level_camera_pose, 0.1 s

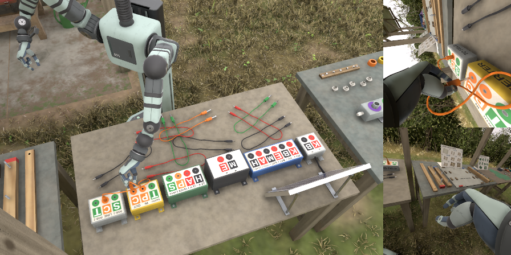R -760 985 1075, 46 84 -28, -53 0 -85, 14, tips 12 21 105, 13 58 105, 5 36 63, -9 34 56. L -251 1123 516, 19 72 -66, 95 3 30, 4, tips 14 -27 105, 13 -51 106, 6 -38 53, -9 -36 47. Base. Camera 1238, 0 81 58, 100 0 0
R310746519546584472447500415014t500500500i500500500m500500500r500500500 L437781379519572434595503530004t500500500i500500500m500500500r500500500 B500500500

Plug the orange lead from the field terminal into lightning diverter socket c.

Rm500500501r500501500 L437782379519572434595503530000t501487496i502513496
